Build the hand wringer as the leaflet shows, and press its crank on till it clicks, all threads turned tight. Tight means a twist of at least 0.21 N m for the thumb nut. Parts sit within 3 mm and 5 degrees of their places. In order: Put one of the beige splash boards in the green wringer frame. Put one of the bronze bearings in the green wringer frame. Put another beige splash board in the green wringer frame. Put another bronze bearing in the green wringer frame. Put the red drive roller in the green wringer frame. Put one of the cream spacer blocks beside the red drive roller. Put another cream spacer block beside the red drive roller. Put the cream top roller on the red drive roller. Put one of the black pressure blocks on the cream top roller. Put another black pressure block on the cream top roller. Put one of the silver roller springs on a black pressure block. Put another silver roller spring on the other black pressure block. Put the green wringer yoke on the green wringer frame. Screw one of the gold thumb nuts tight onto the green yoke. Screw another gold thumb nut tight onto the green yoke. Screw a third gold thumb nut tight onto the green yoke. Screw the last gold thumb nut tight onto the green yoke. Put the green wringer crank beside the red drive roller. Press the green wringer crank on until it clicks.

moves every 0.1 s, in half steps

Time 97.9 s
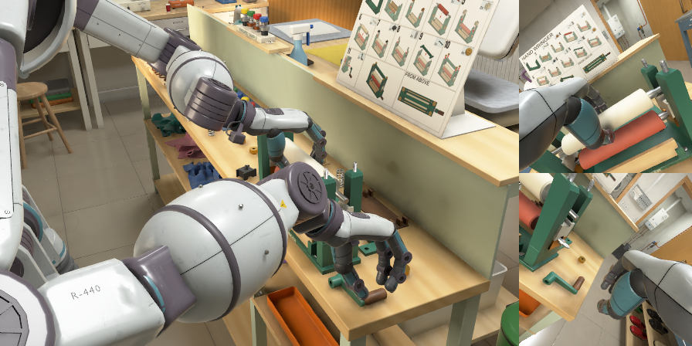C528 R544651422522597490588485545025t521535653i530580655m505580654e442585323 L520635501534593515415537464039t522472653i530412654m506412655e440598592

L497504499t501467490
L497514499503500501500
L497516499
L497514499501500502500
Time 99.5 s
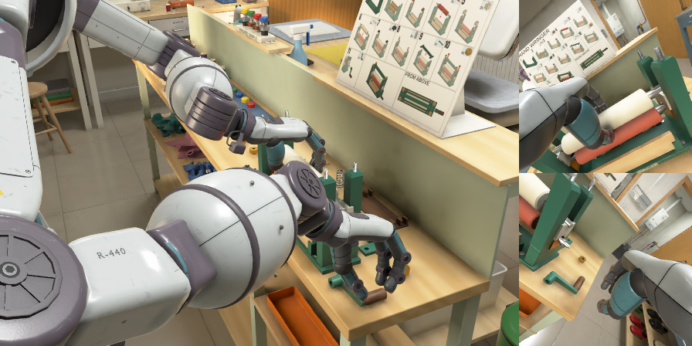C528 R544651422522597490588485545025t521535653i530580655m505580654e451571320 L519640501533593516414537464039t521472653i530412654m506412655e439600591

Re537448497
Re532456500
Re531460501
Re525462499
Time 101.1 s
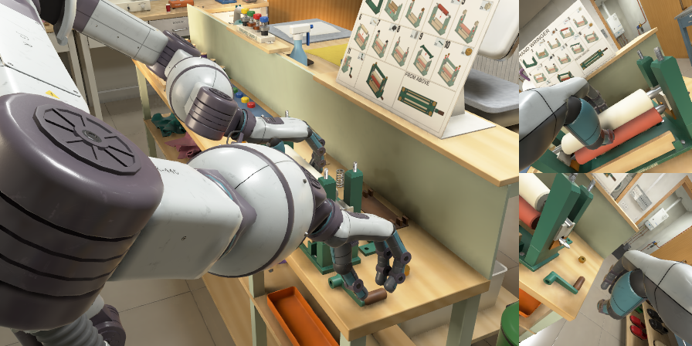C528 R544651422522597490588484545025t521535653i530580655m505580654e467550321 L519640501533593516414537464039t521471653i530412655m505412655e439600591

R501498502e509490504
Re512486505
hold
hold
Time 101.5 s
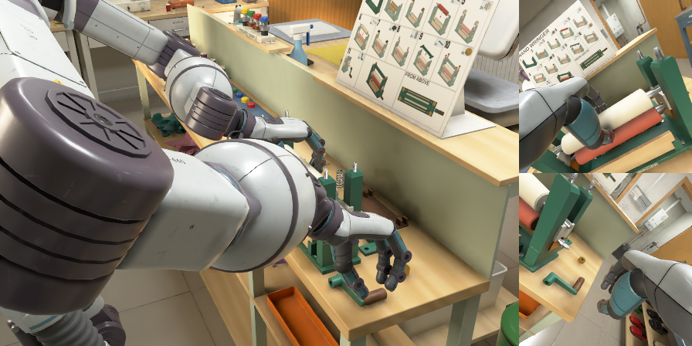C528 R544651422522597490588484545025t521535653i530580655m505580654e469547322 L519640501533593516414537464039t521471653i529412655m505411655e439599591

Re505492501
hold
hold
hold
hold
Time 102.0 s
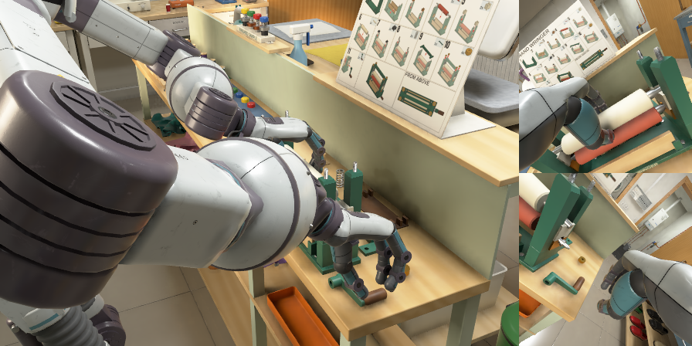C528 R544651422522597490588484545025t521535653i530580655m505580654e469546322 L519640501533593516414537464039t521471653i529412655m505412655e439599591

L500496500
hold
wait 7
L500502500t502480495i500513497m501507497
L500504500t500497500i500502500m500501500
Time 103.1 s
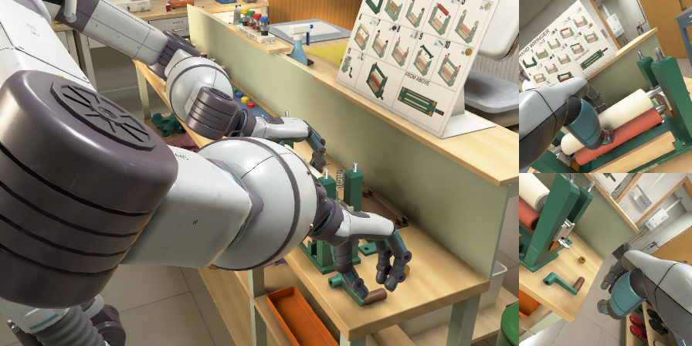C528 R544651422522597490588484545025t521535653i530580655m505580654e469546322 L519640501534593516414537464040t521472653i529412655m505412654e439600591

Lt500501500i500499500m500499500
hold
Li500499500m500499500
L497496499t500501500m500499500
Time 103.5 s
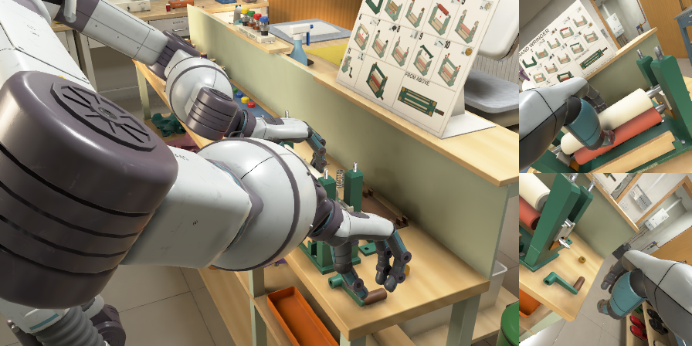C528 R544651422522597490588485545025t521535653i530580655m505580654e469546322 L519640501533593516414537464044t521474653i529410655m505409655e439600591

L490472499t500504500i500497500m500496500
L483446503500504500500m500497500e506478515
L483426531497518506500m500499500e489448560
L487416565496530514500t501500500i500500499m500501500e461416604
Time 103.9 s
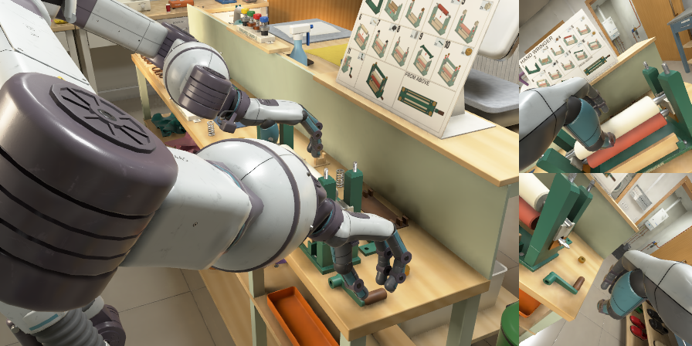C528 R544651421522597490588484545025t521535653i530580655m505580654e469546322 L517629504532594513411534471050t521477653i529407655m505407655e439595596

L490412594494538517500e433394630
L491410603492544518500t500499500i500501500e412380635
L488420609492544521500t500499500e394378627
L485426613492542518500m501501499e382380611
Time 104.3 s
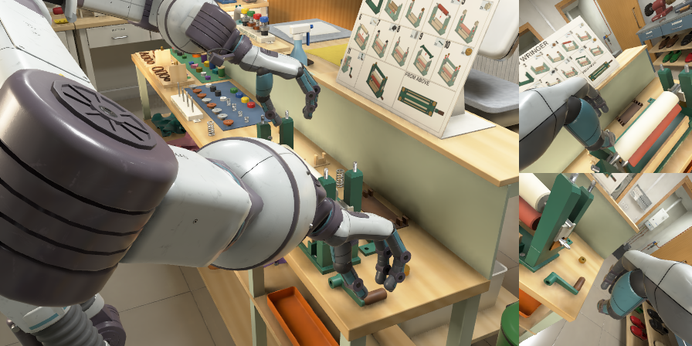C528 R544651422522597490588484545025t521535653i530580655m505580654e469546322 L514612524521598501402521497048t521476653i529408655m505408655e423573621

L482442620491536517500e372392594
L478466624490532518500e368410575
L471502624491532517500e370432555
L466534615490536515500e382450539
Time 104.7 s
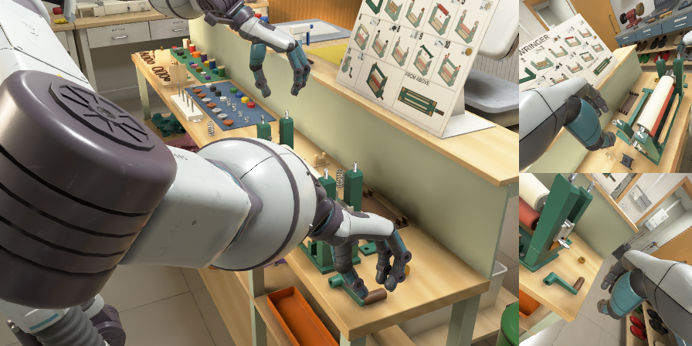C528 R544651422522597490588484545025t521535653i530580655m505580654e469546322 L507608548510599493403511520047t521476653i529408655m506409654e397554637

L457572593492540514500
L453596570492542514500
L451608547495544512500
L451614536495544512500
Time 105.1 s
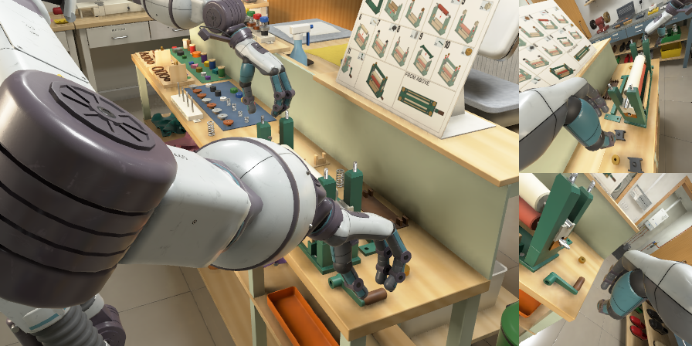C528 R544651422522597490588484545025t521535653i530580655m505580654e469546322 L497627560498599488413504548047t521476653i529408655m506409654e383552640

L451618527494544510500
L451620524494544510500e503532494
L455612522496540509500
L462602518498534508500
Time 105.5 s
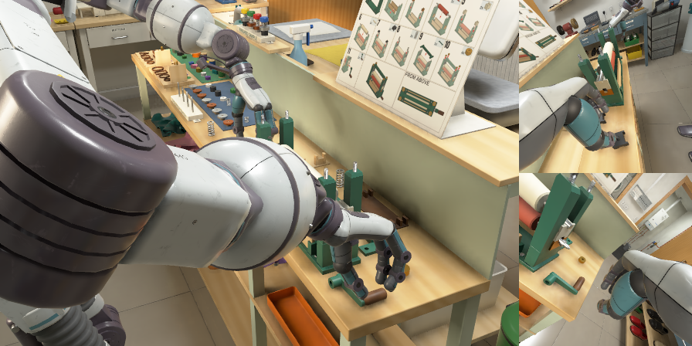C528 R544651422522597490588484545025t521535653i530580655m505580654e469546322 L487651565487598486430501571047t521476653i529408655m506409654e383558639

L475580512499522505500
L489556504499512503500
L498528501
hold
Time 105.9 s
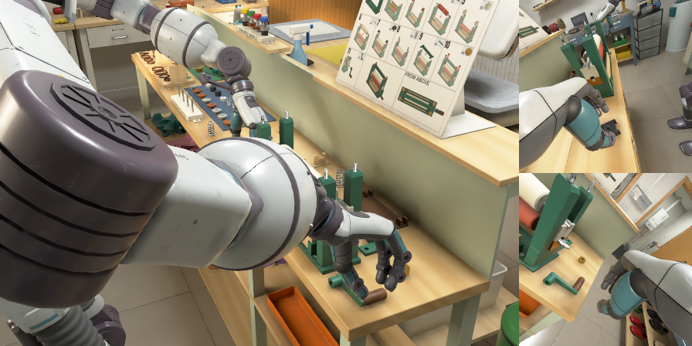C528 R544651422522597490588484545025t521535653i530580655m505580654e469546322 L484661566484598487436500577047t521476653i529408655m506409654e385564637

hold
hold
hold
L500514500t500498500i500503500m500501501
L500530500i500502500m500500501
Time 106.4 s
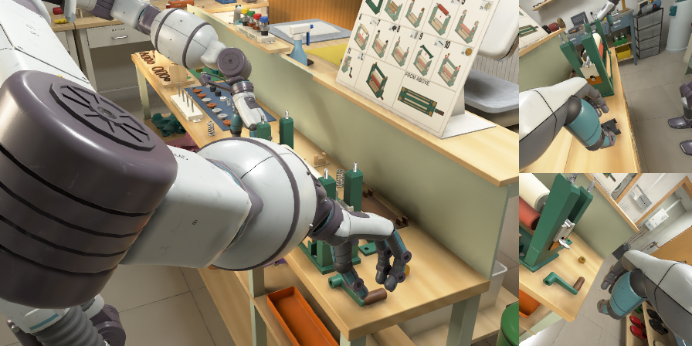C528 R544651422522597490588484545025t521535653i530580655m505580654e469546322 L484662566484598487436500577045t521475653i529410655m506409655e385565637

L499536498t501490499i500507499m500503500e509510495
L500532500t500498500i500502500
L501526502t500496500i500505500m500506500
L497526499t499498500
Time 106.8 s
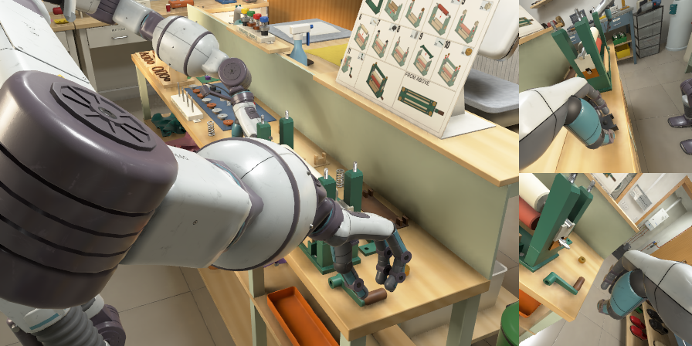C528 R544651422522597490588485545025t521535653i530580655m505580654e469546322 L484669566484598487436500577036t522470653i529415655m506413655e386567635

L500514500t499500500i500501500m499500500
Lt500493499i500505499m500502499
Lt501484496i500511497m500505498
Lt502477494i500515496m500508498
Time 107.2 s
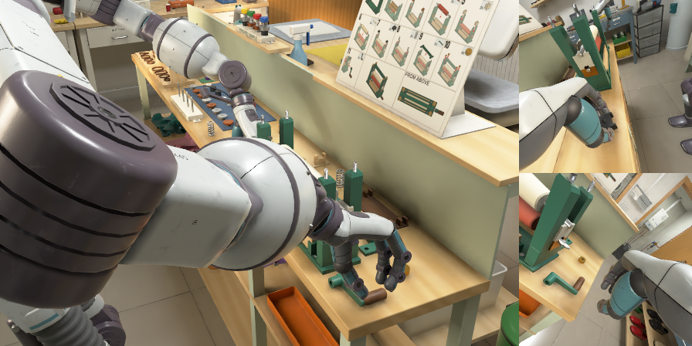C528 R544651422522597490588484545025t521535653i530580655m505580654e469546322 L484670566484598487436500577029t521466652i529417654m506416654e387568635

hold
Li500515496m500507498
hold
hold
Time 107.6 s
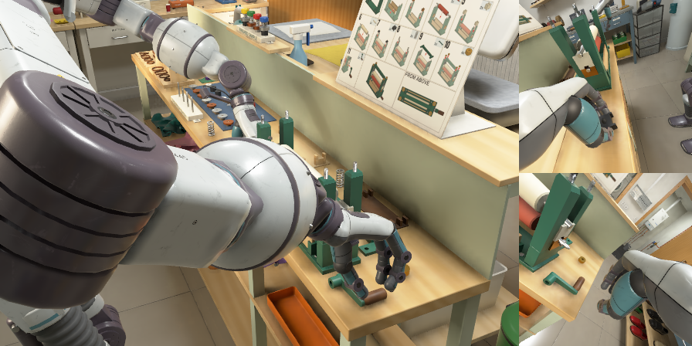C528 R544651422522597490588484545025t521535653i530580655m505580654e469546322 L484670566484598487436500577028t521466652i530418654m506417654e387568635

L500472500
L502438499
L504402495500502500500e490456515
L505384488500504500500e496450516
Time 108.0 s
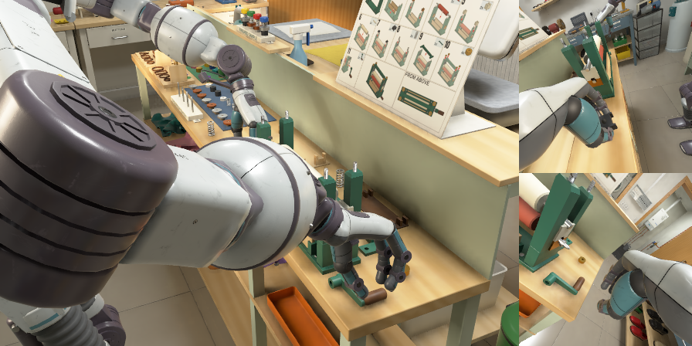C528 R544651422522597490588484545025t521535653i530580655m505580654e469546322 L485656565484598487437500577028t521466652i530418654m506417654e385563637

L509372483e497448515
L510368482500504500500e500452512
L515366478498506501500e507456508
L517372469499506503500e518460503
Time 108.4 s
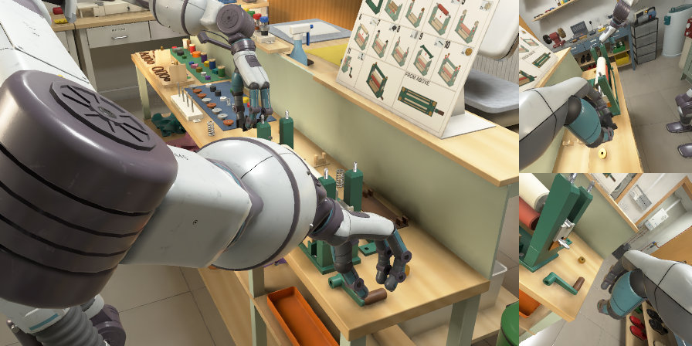C528 R544651422522597490588484545025t521535653i530580655m505580654e469546322 L487629561484598488439500579028t521466652i530418654m506417654e384553640

L526384450499506503500e543468498
L536398428498508501500e565476492
L545426406498510501500e592488483
L553444392500512500500e608494474
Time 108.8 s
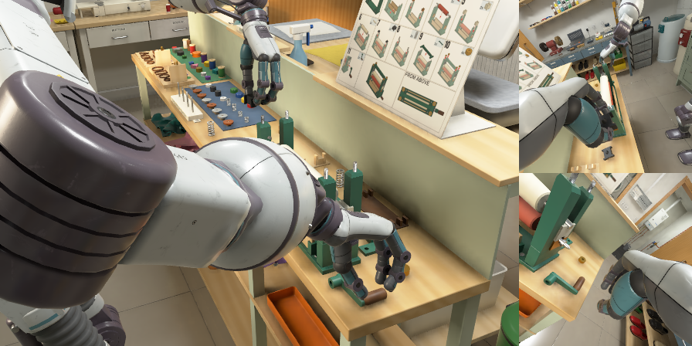C528 R544651422522597490588484545025t521535653i530580655m505580654e469546322 L495610546483598489444500583028t521466652i530418654m506417654e396548638

L557466383500512500500e619500462
L557478381500510500500e621504452
L557486381500510500500e619506446
L556488379499510498500e617506438
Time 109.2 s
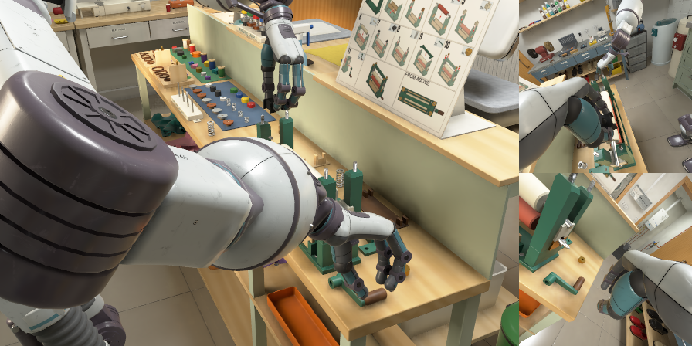C528 R544651422522597490588485545025t521535653i530580655m505580654e469546322 L507606522482598490451499587028t521466652i530418654m506417654e422548629

L558490378499510498500e613504431
L558492378499508498500e609502425
L559500379499508498500e606506419
L559508379499506498500e598512415
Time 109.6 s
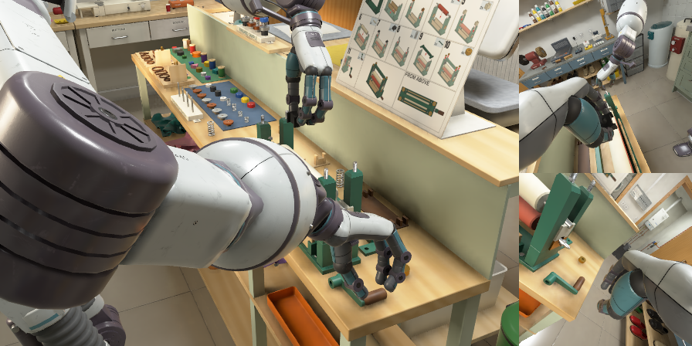C528 R544651422522597490588485545025t521535653i530580655m505580654e469547322 L519605497481598491456499590028t521466652i530418654m506417654e445549614

L560516381499504498500e591514410
L558520382e582514406
L555530391499502498500e571518407
L548534404e558520417
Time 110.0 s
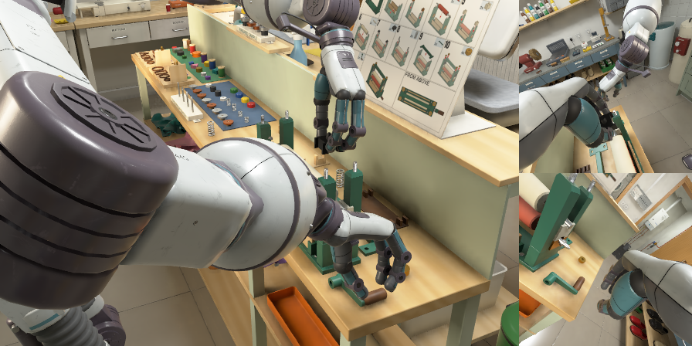C528 R544651422522597490588484545025t521535653i530580655m505580654e469546322 L531610474481598492458499591028t521466652i530418654m506417654e463552594

L533540437e536522442
L517542469e513524471
L506526494
L499510503
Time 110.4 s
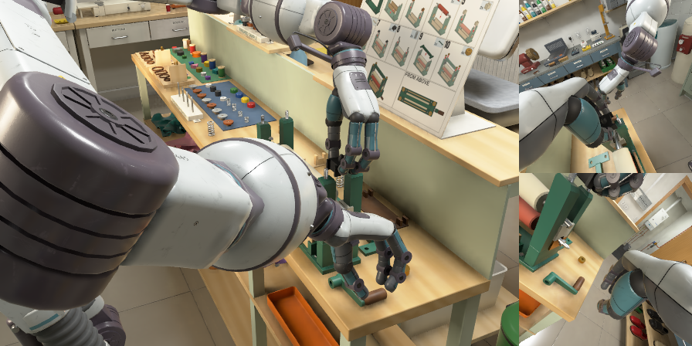C528 R544651422522597490588484545025t521535653i530580655m505580654e469546322 L535616467481598492458500591028t521466652i530418654m506417654e468555586

L499502503499500498500
hold
hold
L500510500
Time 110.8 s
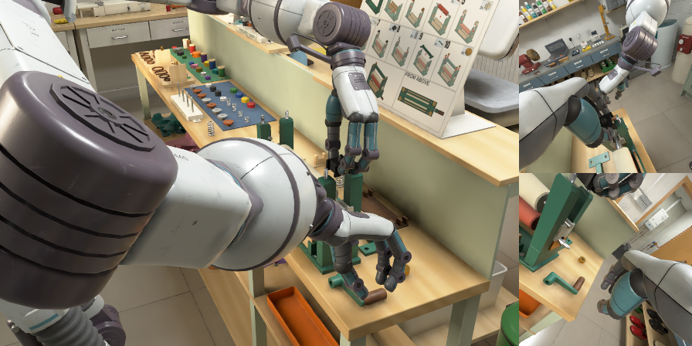C528 R544651422522597490588484545025t521535653i530580655m505580654e469546322 L535616467482598491458500591028t521466652i530418654m506417654e468556586

L500518500502500499500
L500526500
L501524502t503479494
L501530502
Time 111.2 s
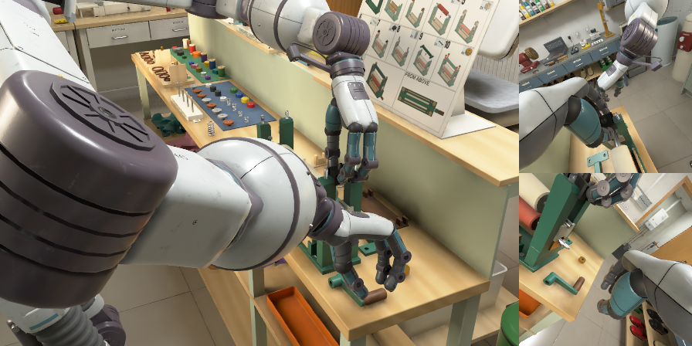C528 R544651422522597490588484545025t521535653i530580655m505580654e469546322 L534621468482598492458500591028t521466652i530418654m506417654e468558585

L500534500
L500544500e499520494
L500548500e499520494
L500540500
